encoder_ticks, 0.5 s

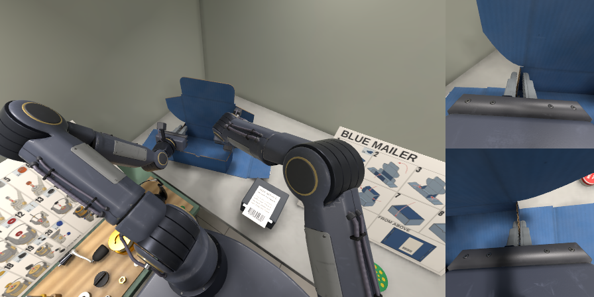R joints -52 71 3 64 -43 47 62, 469 277 54, 42 13 -90, 29 -96 0, 2. L joints 94 36 44 129 -36 -47 -27, 418 492 76, 91 29 -29, 30 -95 0, 12. Torso joints 438. Base. Head 33 52. Camera 34 43 665, 52 33 -79, 54 -84 0
1453,2854,2087,2781,1562,2581,2757,2,3119,2458,2553,3516,1640,1509,1745,12,438,0,0,2048,2422,2639

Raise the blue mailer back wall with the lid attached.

1451,2853,2085,2787,1558,2576,2761,20,3125,2485,2544,3515,1618,1488,1736,0,438,0,0,2048,2422,2639
